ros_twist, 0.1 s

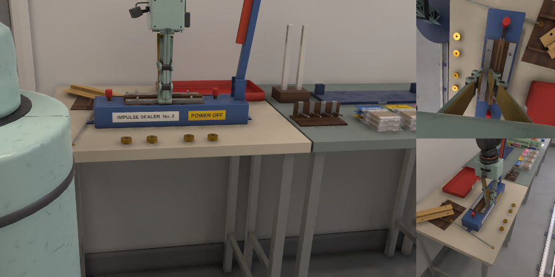R 621 -328 86, -7 1 -100, 100 1 -7, 17. Base. Camera -530 -194 408, 91 -20 -36, -20 -98 4

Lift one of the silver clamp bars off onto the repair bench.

twist: {linear: {x: 0.000, y: -0.002, z: 0.025}, angular: {x: 0.00, y: -0.04, z: -0.01}}
gripper: {position: 0.009}
cmd_vel: {linear: {x: 0.000, y: 0.000}, angular: {z: 0.00}}
